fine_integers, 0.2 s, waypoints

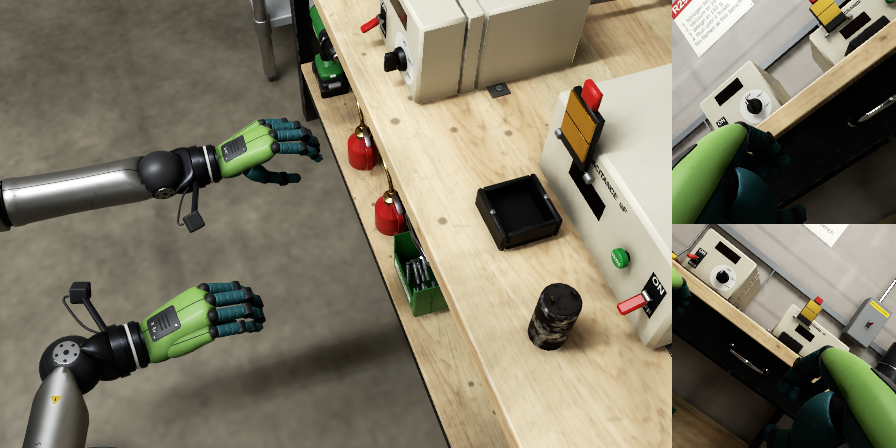R 460 170 844, 65 26 -72, 67 26 70, 34, tips 15 23 124, 21 71 125, 4 71 125, -13 72 122, -28 74 110. L 549 446 808, 75 18 -64, -62 -15 -77, 42, tips 15 -18 124, 21 -76 126, 4 -76 126, -12 -76 122, -28 -78 110. Camera 604 -295 1727, -1 56 -83, 100 -5 -4
45992,17019,84447,14473,21257,8663,3355,1464,2270,12405,2055,7150,12544,450,7100,12525,-1299,7169,12189,-2755,7410,10952,54935,44598,80830,-18594,14669,-6893,4239,1507,-1828,12408,2104,-7557,12553,400,-7576,12564,-1225,-7560,12190,-2793,-7751,10953

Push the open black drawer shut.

done
